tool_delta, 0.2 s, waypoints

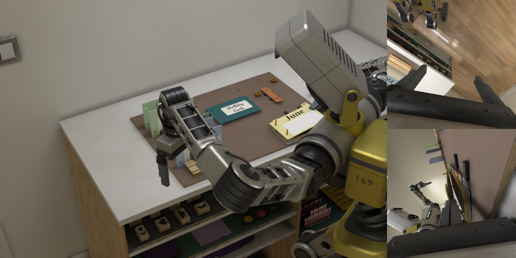R 368 1122 1637, -66 12 -74, 11 99 6, 1. L -82 927 1103, 0 100 0, -60 0 -80, 110. Base. Camera 1172, -3 59 81, 100 5 0

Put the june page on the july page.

R500500500499500500499 L500500500 B500500500
